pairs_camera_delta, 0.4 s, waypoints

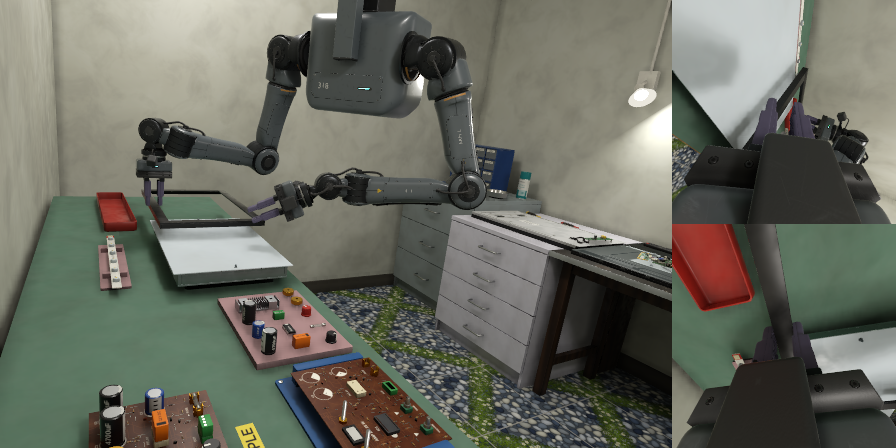R -546 -69 1328, -11 97 24, 87 -2 49, 23. L -215 -27 1169, -93 36 -6, -33 -91 -26, 20. Base. Camera 414, 11 -96 -24

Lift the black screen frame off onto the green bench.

R: position x=-57 y=-34 z=+110 rotation rx=+0.3 ry=+0.3 rz=+0.0 grip=-23 | L: position x=+57 y=+15 z=+63 rotation rx=-1.2 ry=-16.2 rz=+12.1 | base forward=+0 left=+0 turn_left=+0.0
